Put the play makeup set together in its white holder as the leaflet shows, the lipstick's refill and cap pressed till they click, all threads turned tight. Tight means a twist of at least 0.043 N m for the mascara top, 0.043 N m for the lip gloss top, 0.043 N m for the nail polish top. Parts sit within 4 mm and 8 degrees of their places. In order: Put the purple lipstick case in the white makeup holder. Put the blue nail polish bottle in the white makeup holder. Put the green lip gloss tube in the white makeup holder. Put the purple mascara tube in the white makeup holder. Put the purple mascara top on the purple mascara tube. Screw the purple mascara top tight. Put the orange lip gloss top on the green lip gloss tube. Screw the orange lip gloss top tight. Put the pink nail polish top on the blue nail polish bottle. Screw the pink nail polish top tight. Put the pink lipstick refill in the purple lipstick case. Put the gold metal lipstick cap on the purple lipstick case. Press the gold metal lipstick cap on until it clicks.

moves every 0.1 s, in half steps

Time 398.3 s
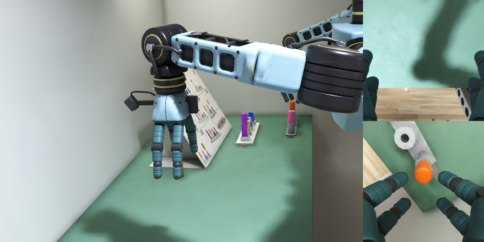C517 R599617701500600500429500571033t518475631i519524631m481524631r481476631e651536651 L488579464500600500526500597112t519566631i519434631m481434631r481566631e550536421

hold
hold
hold
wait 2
R500500498t500505500i500495500m500495500r500506500
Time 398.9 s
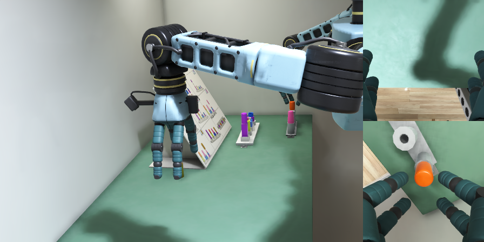C517 R599619700500600500429500570033t518475631i519524631m481524631r481476631e651536651 L489578464500600500526500597112t519566631i519434631m481434631r481566631e550536421

R500502498498500500500t500511500i500489500m500488500r500512500
Rt500511500i500489500r500512500
Rt500501500i500498500m500498500r500502500
Rt500502498i500493497m500495497r500505497
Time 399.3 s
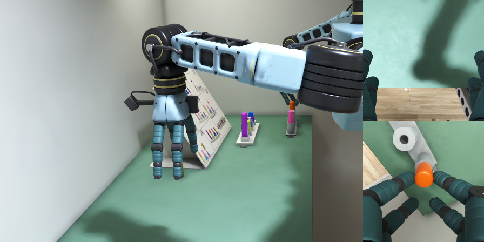C517 R599619700500600499429500570018t518483631i519518631m481515631r481486631e650536651 L489578464500600500526500597112t519566631i519434631m481434631r481566631e550536421

Rt500507497i500486494m500489495r500511495
R502500500t500511496i500483493m500485493r500515493
Ri500485494m500489495r500511495
Rt500511496i500484494m500493497r500507497
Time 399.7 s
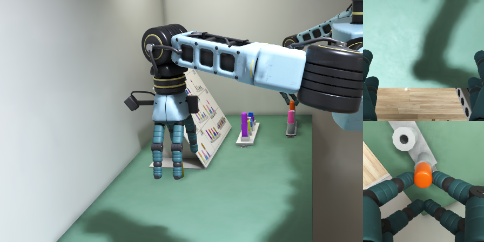C517 R599619701500600499429500570015t518484630i519516630m481507627r481494627e650536651 L489578464500600500526500597112t519566631i519434631m481434631r481566631e550536421

hold
R500488498
R500476498r500507497
R502454498
